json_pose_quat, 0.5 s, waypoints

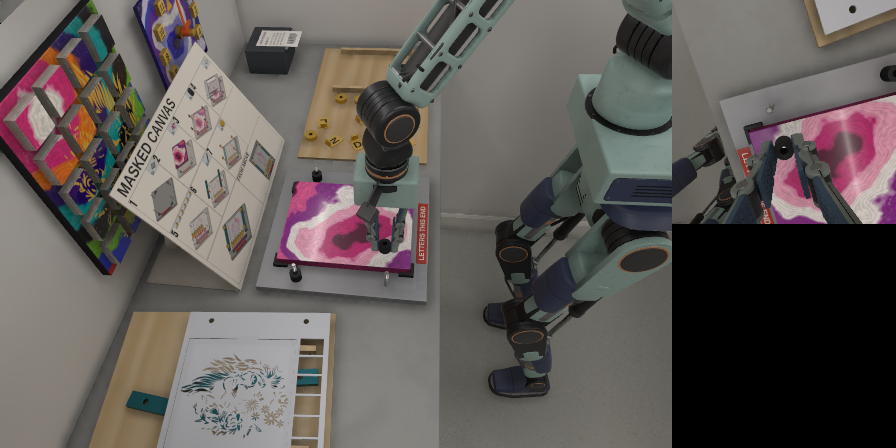R 457 247 101, -1 0 -100, 100 -2 -1, 21. Base. Camera 446 759 799, 11 -61 -78, -99 -11 -6
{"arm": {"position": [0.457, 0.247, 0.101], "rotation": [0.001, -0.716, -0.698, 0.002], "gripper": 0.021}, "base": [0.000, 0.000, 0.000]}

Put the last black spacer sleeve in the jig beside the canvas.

{"arm": {"position": [0.449, 0.288, 0.097], "rotation": [0.002, -0.713, -0.701, 0.000], "gripper": 0.013}, "base": [-0.001, 0.000, 0.000]}
